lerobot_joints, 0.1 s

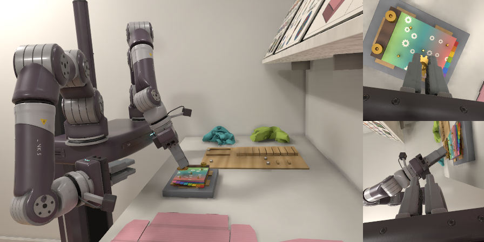R joints 64 46 31 83 -138 -105 -77, 290 -334 147, 26 97 2, 0 2 -100, 12. L joints -59 19 34 95 -44 37 -61, 337 -94 85, 39 17 -91, 39 -92 0, 13. Torso joints 657. Base. Camera 658 -898 356, -36 92 -16, 93 36 -6
{"right_j1.pos": 64.4, "right_j2.pos": 46.3, "right_j3.pos": 31.4, "right_j4.pos": 83.3, "right_j5.pos": -137.7, "right_j6.pos": -105.2, "right_j7.pos": -77.3, "right_grip.pos": 12, "left_j1.pos": -59.2, "left_j2.pos": 18.6, "left_j3.pos": 34.4, "left_j4.pos": 95.1, "left_j5.pos": -43.9, "left_j6.pos": 37.1, "left_j7.pos": -60.8, "left_grip.pos": 13, "t1.pos": 657.2, "forward.pos": 0.0, "left.pos": 0.0, "turn_left.pos": 0.0}

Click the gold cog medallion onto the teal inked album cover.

{"right_j1.pos": 64.3, "right_j2.pos": 46.4, "right_j3.pos": 31.4, "right_j4.pos": 83.3, "right_j5.pos": -137.7, "right_j6.pos": -105.1, "right_j7.pos": -77.3, "right_grip.pos": 12, "left_j1.pos": -58.2, "left_j2.pos": 19.0, "left_j3.pos": 34.5, "left_j4.pos": 94.7, "left_j5.pos": -44.5, "left_j6.pos": 36.5, "left_j7.pos": -61.2, "left_grip.pos": 0, "t1.pos": 657.2, "forward.pos": 0.0, "left.pos": 0.1, "turn_left.pos": 0.0}
